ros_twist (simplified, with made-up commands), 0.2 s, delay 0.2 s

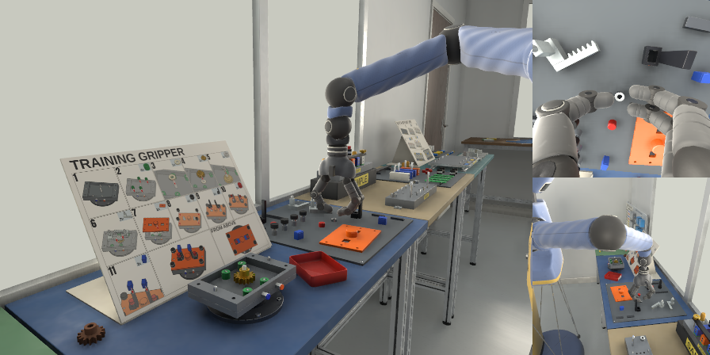R 656 -341 25, 0 0 -100, -100 -9 0, 21, tips 0 -22 159, 15 21 160, -15 21 160. Base. Camera 185 646 342, 59 -79 -19, -80 -60 -1

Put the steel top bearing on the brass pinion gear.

twist: {linear: {x: 0.000, y: 0.000, z: 0.000}, angular: {x: 0.00, y: 0.00, z: 0.00}}
gripper: {position: 0.020}
thumb: {thumb_x: 0.000, thumb_y: 0.000, thumb_z: 0.000}
index: {index_x: 0.000, index_y: 0.000, index_z: 0.000}
middle: {middle_x: 0.000, middle_y: 0.000, middle_z: 0.000}
cmd_vel: {linear: {x: 0.000, y: 0.000}, angular: {z: 0.00}}
